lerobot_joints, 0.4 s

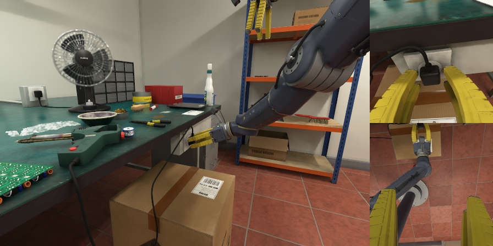R joints 91 15 -87 88 129 -115 85, 608 0 1069, 0 0 -100, 43 -90 0, 110. L joints 38 -10 -29 22 95 61 93, 767 168 655, 74 54 -41, 58 -81 -1, 45. Camera 110 579 916, 85 -47 -23, -49 -87 1
{"right_j1.pos": 91.1, "right_j2.pos": 14.7, "right_j3.pos": -86.7, "right_j4.pos": 87.7, "right_j5.pos": 128.9, "right_j6.pos": -114.7, "right_j7.pos": 85.4, "right_grip.pos": 100, "left_j1.pos": 37.8, "left_j2.pos": -9.9, "left_j3.pos": -29.2, "left_j4.pos": 22.4, "left_j5.pos": 94.5, "left_j6.pos": 61.4, "left_j7.pos": 92.7, "left_grip.pos": 41}

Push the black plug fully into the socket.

{"right_j1.pos": 91.1, "right_j2.pos": 14.6, "right_j3.pos": -86.6, "right_j4.pos": 87.6, "right_j5.pos": 128.9, "right_j6.pos": -114.8, "right_j7.pos": 85.3, "right_grip.pos": 100, "left_j1.pos": 31.8, "left_j2.pos": -8.2, "left_j3.pos": -30.1, "left_j4.pos": 36.1, "left_j5.pos": 97.3, "left_j6.pos": 65.5, "left_j7.pos": 83.5, "left_grip.pos": 7}
